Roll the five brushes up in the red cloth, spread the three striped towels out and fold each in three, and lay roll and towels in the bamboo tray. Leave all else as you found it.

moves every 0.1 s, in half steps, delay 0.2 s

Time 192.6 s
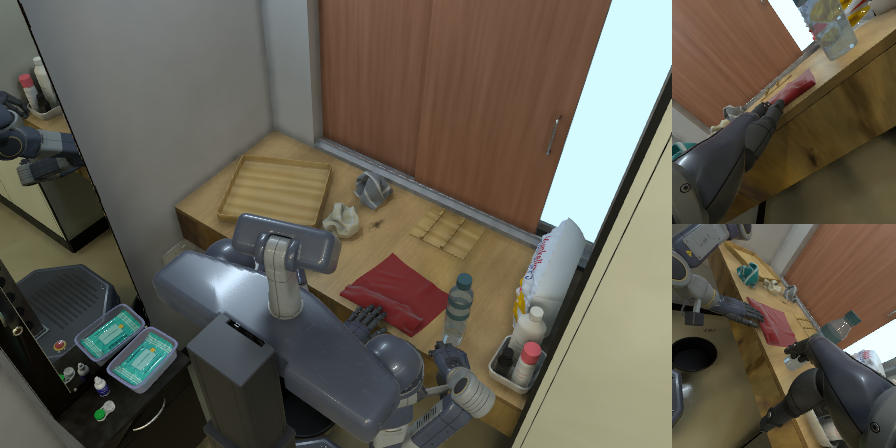C546 R556828434498598520489479597096t515488623i521606624m504606625r487607622l472604602e520841378 L515872487526590536446544428030t556396574i526356595m504346602r482355597l460377585e459810516

L511500515
L511500515e504488507
L509500513
L509500513m501502501
L509498513
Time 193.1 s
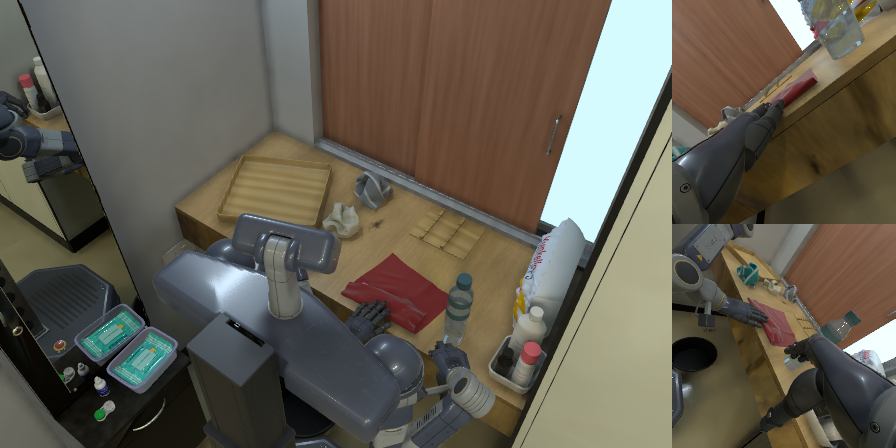C546 R556828434498598521489479597096t515488623i521606624m504606625r487607622l472604602e520841378 L518872491526590536446544428030t556396574i526357597m504345601r482355597l460377585e460808518

L508500512m501502502
L504500507m500502503
L500500503i500500499
Lm500503504
Lm500504504
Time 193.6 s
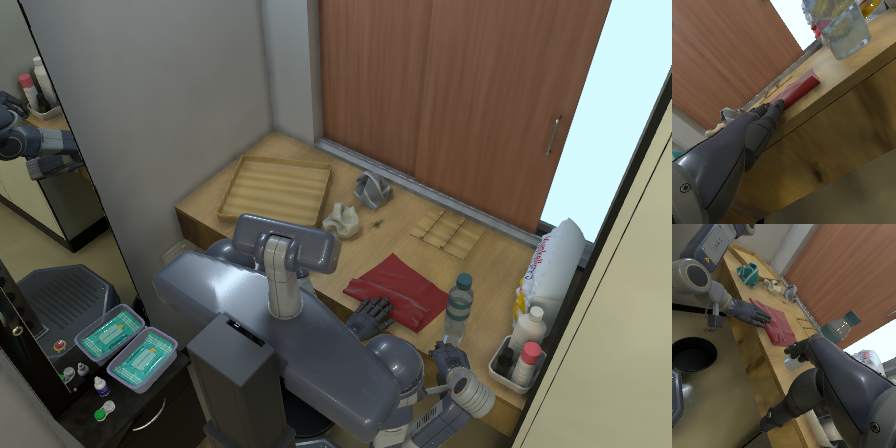C546 R556828434498598520489479597096t515488623i521606624m504606625r487607622l472604602e520841378 L520872494526590536446545428030t556396574i526357597m504345600r482355597l460377585e459807519

hold
Lm500504504
Li500500501m500504505
hold
hold
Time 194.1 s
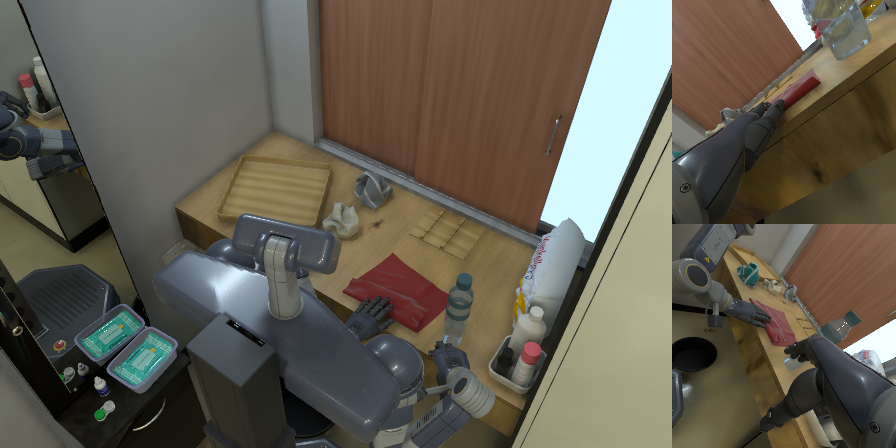C546 R556828434498598520489479597096t515488623i521606624m504606625r487607622l472604602e520841378 L520872494527589536446545429030t556396574i526357596m504346601r482355597l460377585e459807519

hold
Lm500505505
Li500500499
hold
Lm500505506
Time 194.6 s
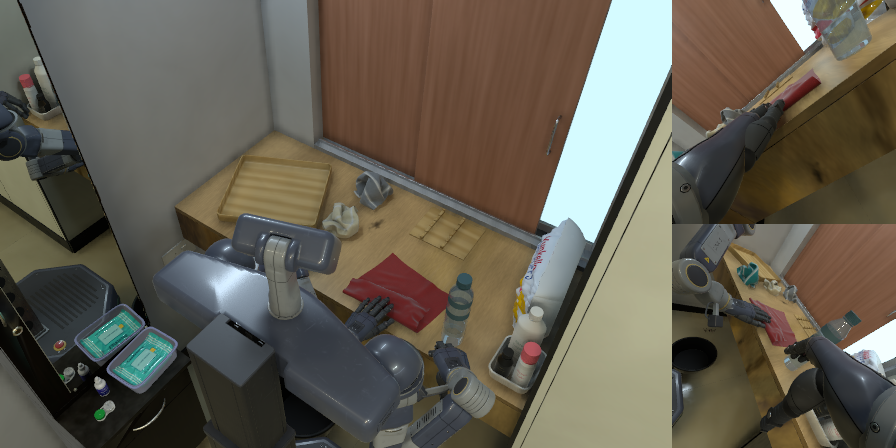C546 R556828434498598520489479597096t515488623i521606624m504606625r487607622l472604602e520841378 L520872494527589536446545429030t556396574i526357597m504346601r482355597l460377585e459807519

hold
hold
hold
Li500500501
hold
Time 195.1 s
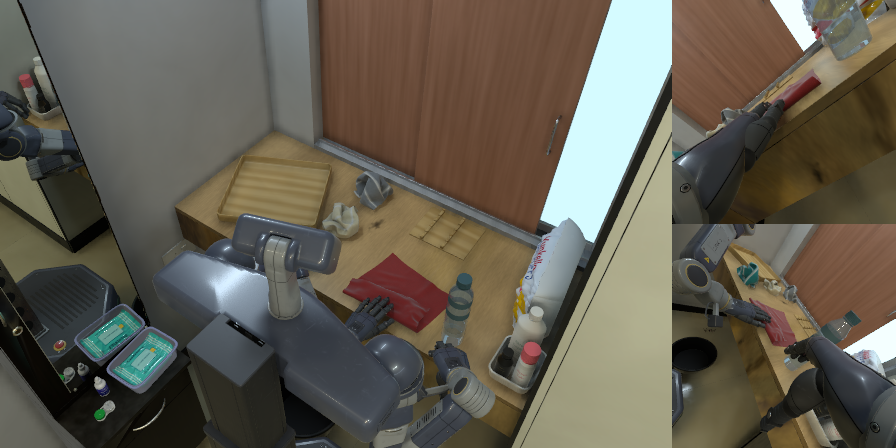C546 R556828434498598520489479597096t515488623i521606624m504606625r487607622l472604602e520841378 L520872494527589536446545429030t556396574i526357596m504346601r482355597l460377585e459807519

hold
Lm501506506
hold
hold
hold
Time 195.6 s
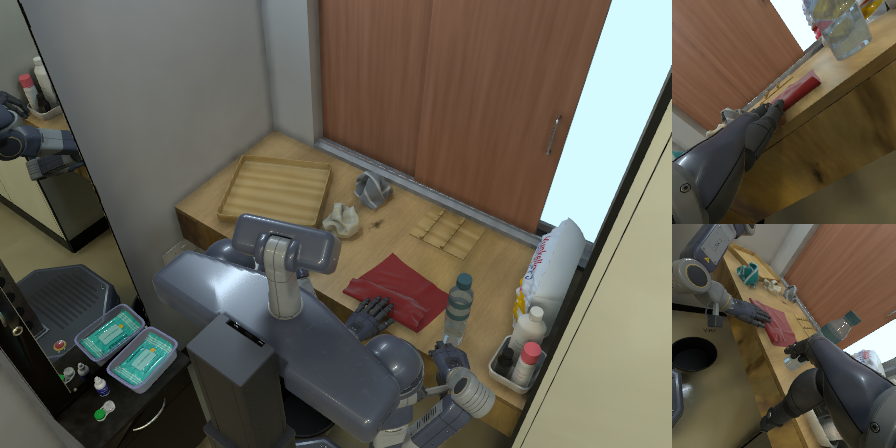C546 R556828434498598520489479597096t515488623i521606624m504606625r487607622l472604602e520841378 L520872494527589536446545429030t556396574i526357597m504346602r482355597l460377585e459807519

Li500500499
hold
Lm501505506
hold
hold
